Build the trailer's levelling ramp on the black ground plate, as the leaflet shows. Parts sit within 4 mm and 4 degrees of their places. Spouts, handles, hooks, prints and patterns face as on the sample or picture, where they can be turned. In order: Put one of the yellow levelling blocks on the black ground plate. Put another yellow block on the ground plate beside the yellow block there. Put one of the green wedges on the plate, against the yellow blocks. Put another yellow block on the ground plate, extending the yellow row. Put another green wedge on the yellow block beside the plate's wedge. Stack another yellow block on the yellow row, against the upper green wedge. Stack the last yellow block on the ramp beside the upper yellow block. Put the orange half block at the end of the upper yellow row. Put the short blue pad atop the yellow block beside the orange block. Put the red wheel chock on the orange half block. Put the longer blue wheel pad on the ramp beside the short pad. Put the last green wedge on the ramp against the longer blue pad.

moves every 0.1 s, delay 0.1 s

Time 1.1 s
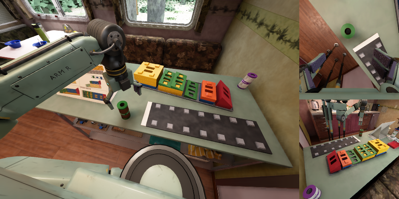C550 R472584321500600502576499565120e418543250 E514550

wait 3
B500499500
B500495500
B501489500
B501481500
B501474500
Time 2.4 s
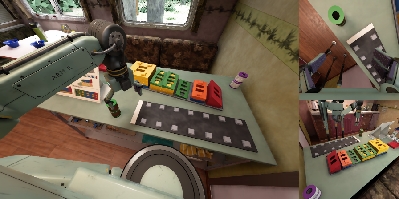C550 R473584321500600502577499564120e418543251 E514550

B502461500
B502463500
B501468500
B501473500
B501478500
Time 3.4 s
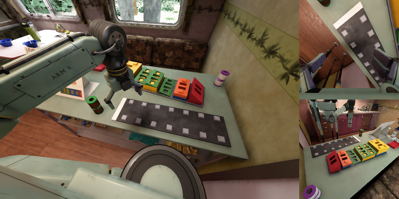C550 R473584321500600502577499564120e418542251 E514550

hold
R500500502500500500460
R498501510502499501460
R496501521503497503460
R494502534505496505460
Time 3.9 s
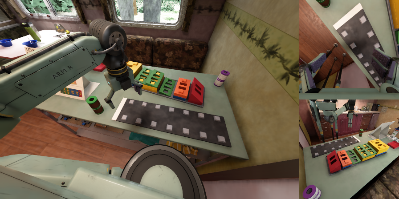C550 R473584323500600503576499565115e418543252 E514550

R493502546507495507460e503501534
R492503552508493508460e505501538
R492503555509493509460e509495537
R491503555509493509460
R491503556509493509460e510505540
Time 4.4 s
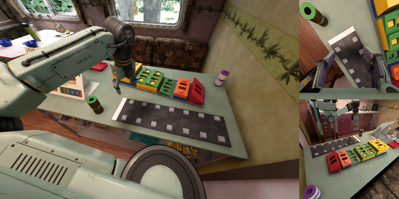C550 R469586346487598513569500572072e422541269 E514550

R491503555509494509500e511508540
R491504556508494510500e516502539
R491503554508493510500e520496536
R491503555508493510500e522497536
R491504555508493510500e524498536
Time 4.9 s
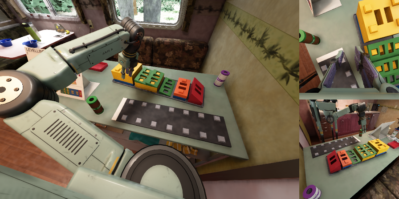C550 R464587375469592523560500580032e429541289 E514550

R491504554508494510500e525501536
R491504555507494511500e528504537
R491505554507494510500e531507538
R491506554507493511500e534510537
R491507553506494511500e537513537
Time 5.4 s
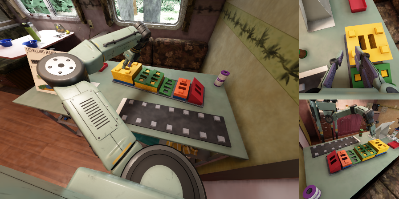C550 R459590404450582528549501587032e444543309 E514550

R493510549506495510500
R493513542505495509500
R495514530504497506500
R498512517503499504500
R499508507
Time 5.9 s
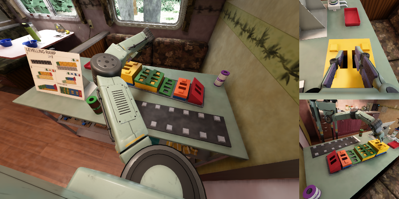C550 R456595427435571528540501592032e462552326 E514550

hold
R499500501500500500500
hold
R500501500
hold
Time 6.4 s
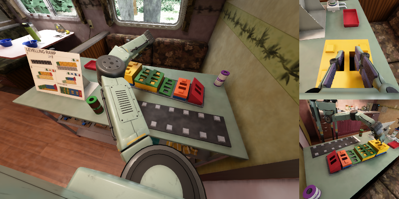C550 R455597429434569528540500592032e464553327 E514550

hold
R499502496500499500500
R499506493500498500500
R499512495
R499517498
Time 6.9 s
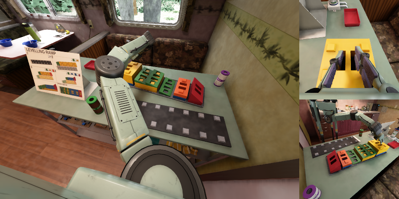C550 R455599428433569528539500592032e463554327 E514550

R500519500
R500518500e499506501
R501514500e500504501
R500509500e500503501
Re500501500
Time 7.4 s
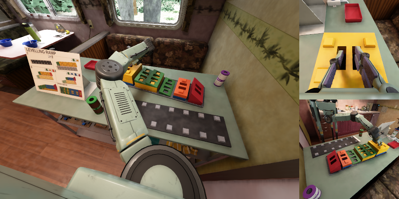C550 R455607427433569527538500592032e462557327 E514550

hold
hold
R501500500500500500467
hold
R500500500
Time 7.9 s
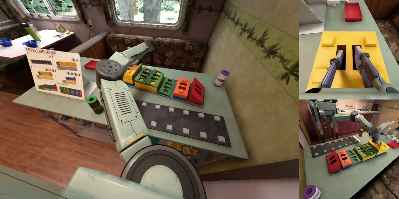C550 R455608427433569527538500592031e462557327 E514550

hold
hold
hold
hold
hold
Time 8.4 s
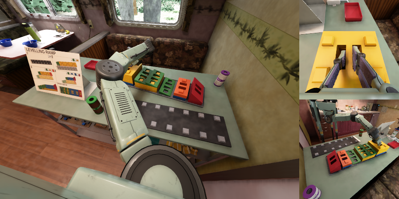C550 R455608427433569527538500592017e462557327 E514550

hold
hold
R500490500
R501480497
R506476487500499500500
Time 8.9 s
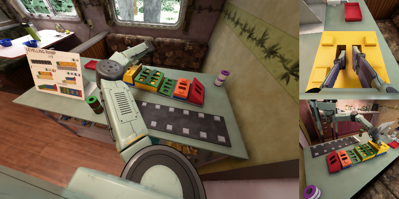C550 R455607427433569527538500592017e462557327 E514550

R513480474
R519487461500498500500
R522493451500497500500e481481481
R524497447500497500500e483482482
R524499448499497500500e486486484
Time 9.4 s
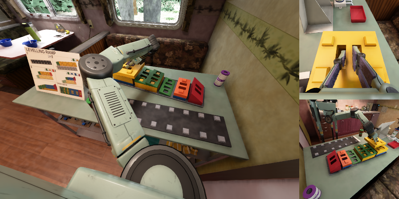C550 R462599411433569527536499593017e454548320 E514550

R525500447499497500500e489489486
R525500447499497500500e491491488
R525500447499497500500e493492490
R525501446499497500500e495493492
R525506447499497500500e497497496
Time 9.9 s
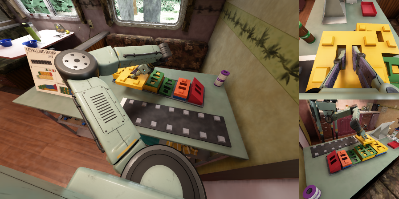C550 R475599384432569524533499595017e448542312 E514550

R524511448499497500500e499501500
R524516450499497500500e502502503
R524519450499497500500e509492503
R524520450499497500500e513491506
R523520451e512500511
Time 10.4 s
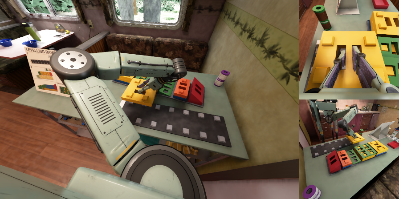C550 R488605356431569521528500596017e449540312 E514550

R522523454499498499500e512509515
R519525460499497500500e517505516
R513522473e518495511
R508517484500499500500e514495507
R503509492
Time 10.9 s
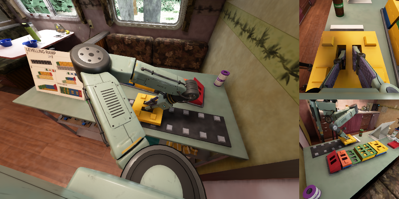C550 R497617335430569518525500597017e457540318 E514550

hold
hold
hold
R500505500
R499511499
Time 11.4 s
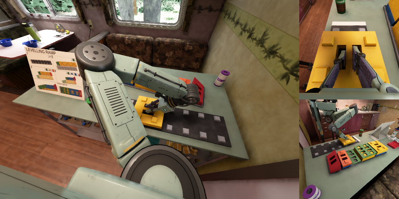C550 R498619333430569518525500597017e459540319 E514550

R499513499
R500512500
R500510500
R500507500
hold
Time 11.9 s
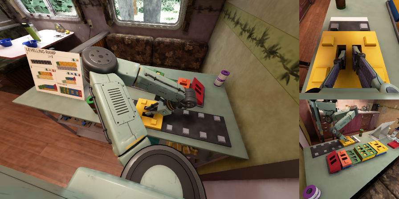C550 R498626333430569518525500597017e459544321 E514550

hold
R500502500500500499514
hold
hold
hold
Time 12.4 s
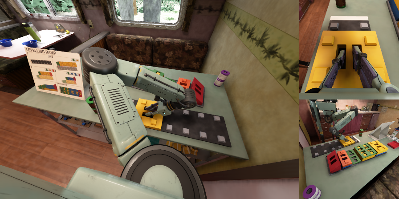C550 R498626333430569518525500597027e459545322 E514550

hold
hold
R500499500
R500490500
R499480500
R495472503
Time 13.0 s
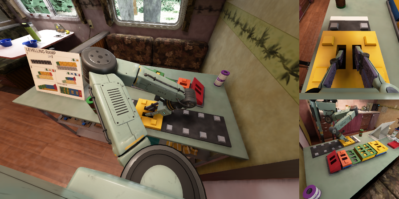C550 R498626333430570518525500597031e459544321 E514550

R490471507
R481473517500501501500
R474478528500502501500
R471484537
R471488543500502500500
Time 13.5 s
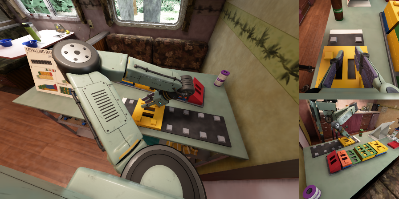C550 R491611340430569519526500597031e451536311 E514550

R473490547
R475491548500503500500
R477492549
R479492549501503501500
R481492550
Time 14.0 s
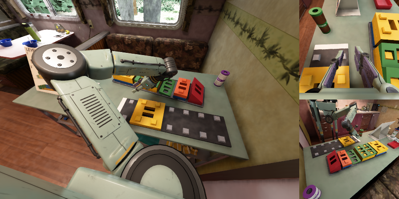C550 R476605364431570520529501596031e445537306 E514550

R480491552501503500500
R481492553501503500500
R483492551501503500500
R483493552501503500500
R484495552501503500500
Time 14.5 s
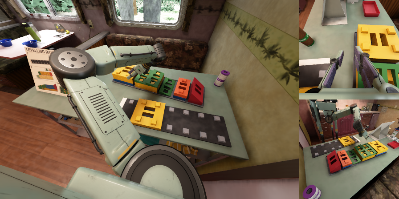C550 R466601391432570523532501595031e448541312 E514550

R484498553501503500500
R485500553501503500500
R487504549501503501500
R489508543501503501500
R493512530
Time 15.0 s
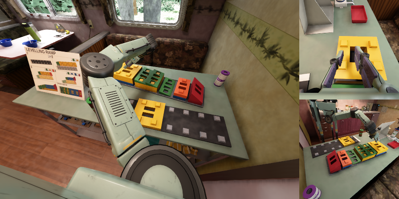C550 R457599418433570525536501593031e458550322 E514550

R496512519
R500508508
R501503503
R501500501501501500500
R500500500
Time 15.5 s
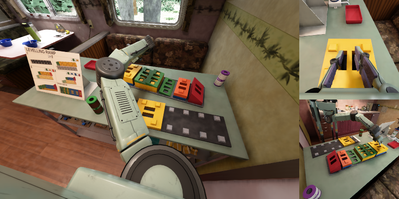C550 R455604427433570526537501593031e463555327 E514550

hold
R500502500
R501509500
R501518501
R500522501
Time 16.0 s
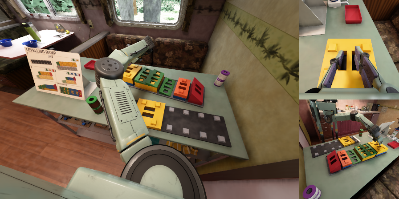C550 R455605427433569527538500593031e462556327 E514550

R500522500
R500515500
R501509500e500500499
hold
hold
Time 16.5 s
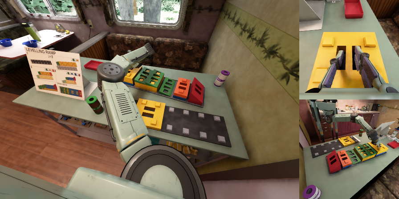C550 R455614427433569527538500593031e462560328 E514550

hold
R499500500500500500468
hold
hold
hold
hold
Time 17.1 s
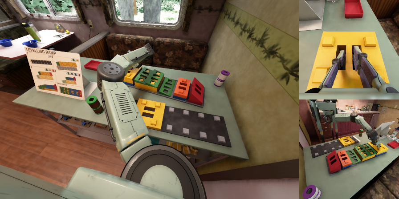C550 R455614427433569527538500593020e462560328 E514550

hold
hold
hold
hold
hold
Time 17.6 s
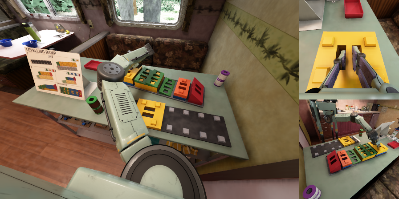C550 R455614427433569527538500593017e462560328 E514550

R501489500
R502478499
R508472496
R516473491
R529480482500499500500
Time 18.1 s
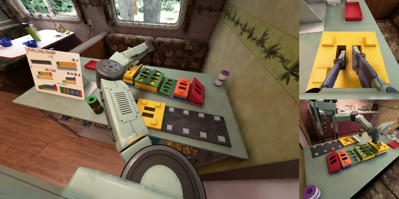C550 R456607426434570527538500593017e462556327 E514550

R538488472500498500500e501485496
R543494465e500486496
R542497461499498500500e500488496
R540500458499497500500e500491497
R539500457e501493498
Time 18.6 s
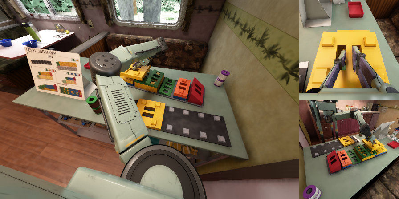C550 R475601412433569526536500593017e461549324 E514550

R538500457500498500500e503493499
R538500455500498500500e505494500
R536500455499497500500e507496502
R536500454e509495503
R536499454499498500500e515485501
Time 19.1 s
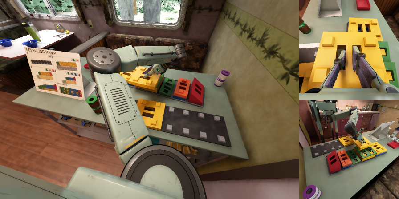C550 R495602388432569524533499594017e463545324 E514550

R536500453500498500500e518485502
R535500453500497500500e519488503
R534502454e521488504
R534505453499498500500e525488504
R534509452499498500500e528491506
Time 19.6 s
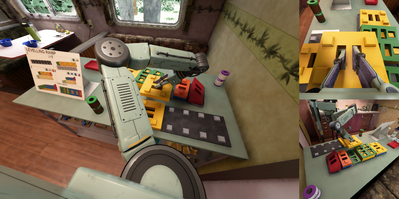C550 R513602364431569522530499595017e471539325 E514550

R533511453499497500500e530495507
R533512453e532499508
R534513453499498499500e534503509
R533513454500498499500e536505509
R529517457500498500500e536509510
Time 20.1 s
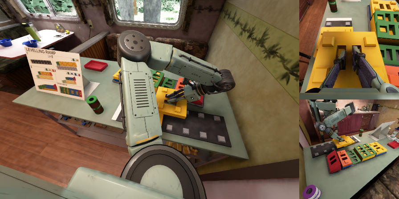C550 R531607339431569520527500596017e487536328 E514550

R525520463499498500500e534513509
R518520473e526513507
R511517484
R504509493
hold
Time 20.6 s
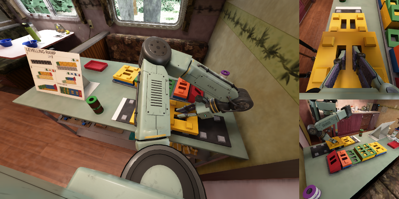C550 R542617322430569518525500597017e503542332 E514550

R500500500
hold
R500501500
R500507500
R499513500501500500500
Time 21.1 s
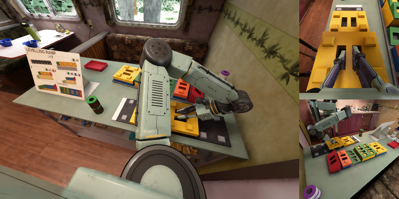C550 R542618322430569518525500597017e503543332 E514550

R498515500
R498513500
R499510500
R500507500
hold
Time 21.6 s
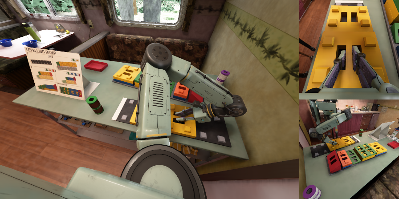C550 R541625322430569518525499597017e504547334 E514550

hold
hold
R500501499500500500514
hold
hold
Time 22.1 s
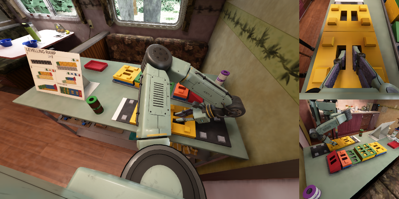C550 R541626322430569518525499597019e504548334 E514550

hold
hold
hold
R500494500
R500485500e497488496
R499476503e493483494
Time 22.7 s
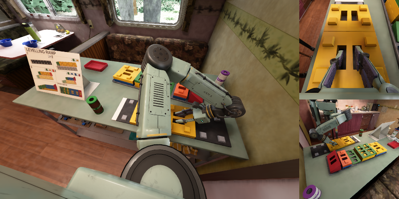C550 R541625322430569518525499597031e504548334 E514550

R496472508e487482493
R490473518500500499500e478483492
R483477530500501499500e470486492
R478484539499502499500e466491493
R475489545499503498500e465494492
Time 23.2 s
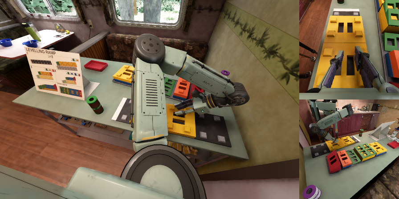C550 R537612329431570519525499597031e495539331 E514550

R474493546e468496492
R473494548500502499500e471497492
R474495548500503498500e475499493
R474495547500503498500e477500493
R473495548500503498500e480501493
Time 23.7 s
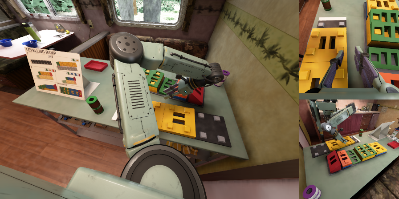C550 R524608354434573520529500596031e479537327 E514550

R474495547500503498500e484501494
R474495547500503498500e487502496
R474495548500503498500e489504498
R474496548500503498500e492505499
R474496548500503498500e495506501
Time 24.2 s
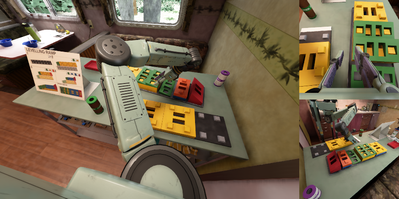C550 R510605379438576522533500594031e470538324 E514550

R474495548500503498500e498507503
R475496547500503498500e501509505
R476499546e503512506
R478503542500503499500e505512507
R483507533
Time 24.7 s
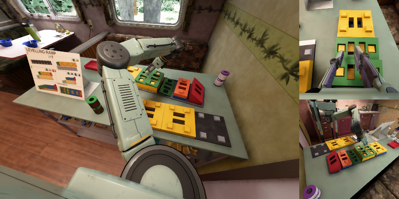C550 R496602404442578522536500593031e470543326 E514550

R489510521501502499500
R496510511
R499506505
hold
R501500500500500500500
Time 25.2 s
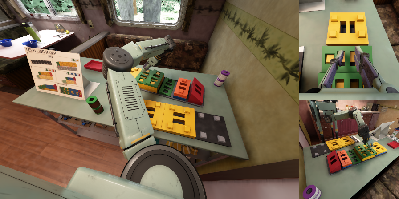C550 R490606415443579524539500592031e471547328 E514550

hold
hold
R499502496
R497504494500499500500
R497509495
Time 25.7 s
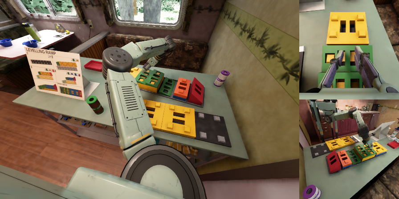C550 R490607414443579524539500592031e470547328 E514550

R499513498
R501515500
R500515500
R500511500
R500507500
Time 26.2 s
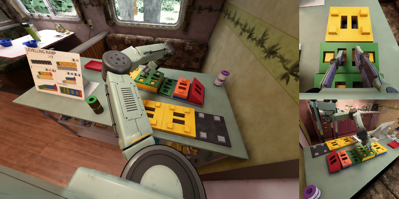C550 R489613413443579523538500593031e469550329 E514550

R500504500
hold
hold
R500500500500500500468
hold
hold
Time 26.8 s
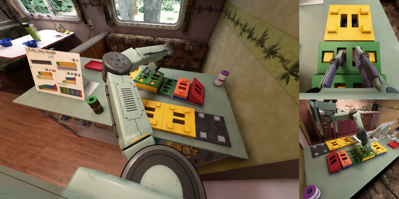C550 R489615413443579523538500593031e469551329 E514550

hold
hold
hold
hold
hold
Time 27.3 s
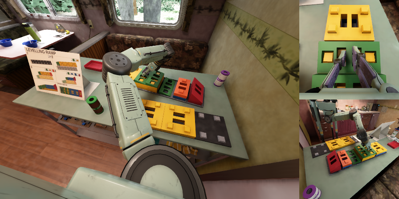C550 R489615413443579523538500593017e469551329 E514550

hold
hold
R500489500e503492499
R500478500500499500500e503487497
R500473497500496500500e504487497
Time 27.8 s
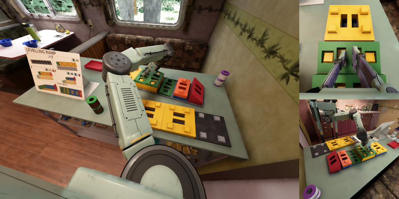C550 R489613413443579523538500593017e469550328 E514550

R499477494500493500500e505491499
R498485489500488500500e507495501
R497490486500483500500e508498502
R497494484500481500500e509500504
R497496483500480501500
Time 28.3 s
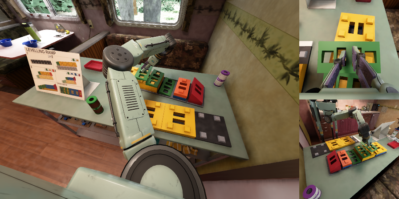C550 R489603409440579514522500598017e472546328 E514550

R497497482500480501500
R497498483500480500500
R496498483500480500500
R496499483499481500500
R497499483499481500500e503501501
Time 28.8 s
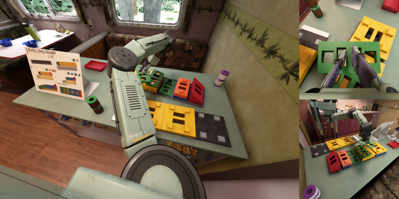C550 R487602400439579491485499599017e474548330 E514550

R497500483500480500500e505494500
R497500484500480500500e506489498
R496500484500480500500e505489498
R496499483500480500500e503490497
R497500483500481500500e501491497
